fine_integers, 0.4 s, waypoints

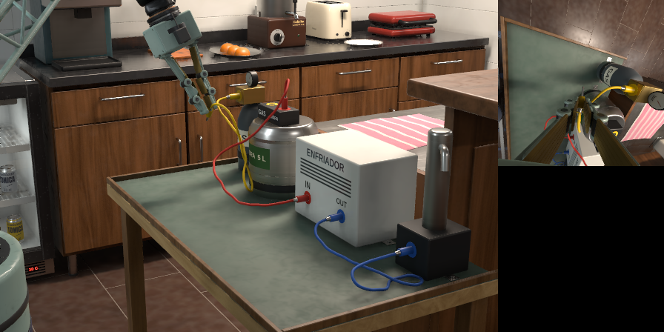R 765 739 225, 33 -27 -90, 94 14 30, 14. Camera -11 -1033 651, 43 85 -30, 89 -46 -1
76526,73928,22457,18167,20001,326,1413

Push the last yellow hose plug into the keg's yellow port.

81707,70171,27703,12719,20080,-2128,0
